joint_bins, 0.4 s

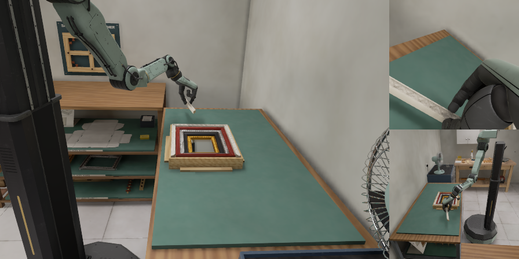R joints -73 32 66 -29 -70 56, 360 649 136, 0 9 -100, 93 36 3, 3, tips 20 41 148, 22 72 150, 8 54 76, -14 52 67. Torso joints 800. Base. Camera 570 -830 614, -10 91 -40, 99 13 4

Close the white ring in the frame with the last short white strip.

159 83 198 173 134 43 0 128 128 128 128 128 128 128 128 128 128 128 128 128 128 128 128
